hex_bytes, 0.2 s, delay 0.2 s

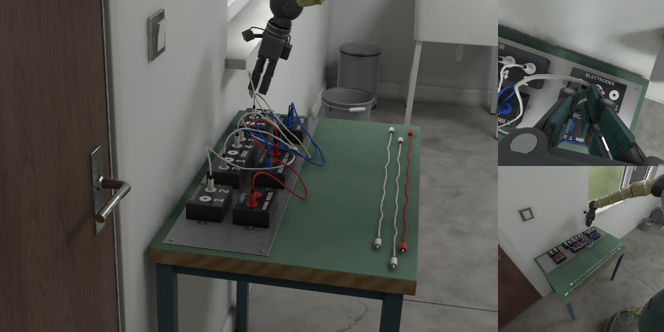R 41 647 2015, -27 96 8, 18 -3 98, 12. Camera 802, 1 40 92, 100 -2 0

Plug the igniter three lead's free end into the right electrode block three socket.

7B57FC8C7800800801FFF
